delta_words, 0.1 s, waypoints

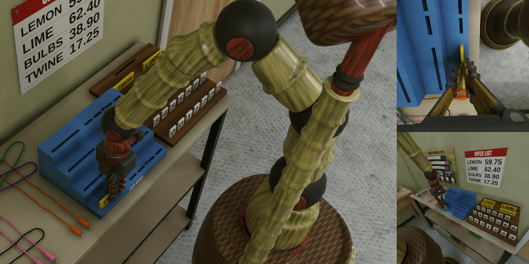R -20 1247 815, 0 100 0, 82 0 -57, 5. Camera 1302, 13 76 64, 99 -17 0

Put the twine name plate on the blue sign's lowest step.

R right 0 tipaway 0 open 12
